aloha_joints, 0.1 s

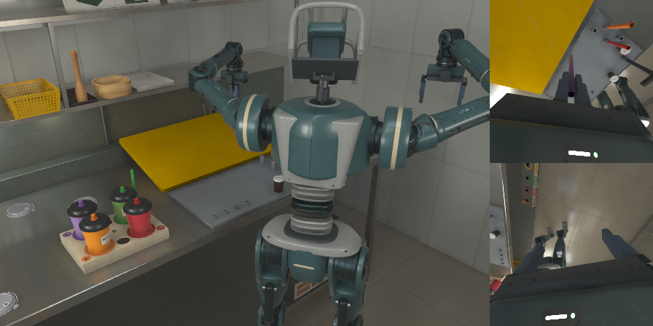R joints 130 62 -100 98 -67 113 -141, 402 -340 434, 0 0 -100, 0 -100 0, 110. L joints 117 57 -109 65 101 -100 -5, 513 462 339, 0 0 -100, -21 -98 0, 11. Torso joints 491. Base. Camera -1193 -219 902, 85 32 -43, 34 -94 -2
[2.038, 0.997, -1.898, 1.138, 1.767, -1.739, -0.094, 0.10, 2.275, 1.085, -1.742, 1.704, -1.171, 1.971, -2.469, 1.00, 0.491, 0.000, 0.000, 0.000]

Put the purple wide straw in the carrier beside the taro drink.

[2.038, 1.001, -1.897, 1.139, 1.767, -1.739, -0.096, 0.08, 2.277, 1.083, -1.741, 1.707, -1.169, 1.972, -2.465, 1.00, 0.491, -0.009, 0.012, 0.054]
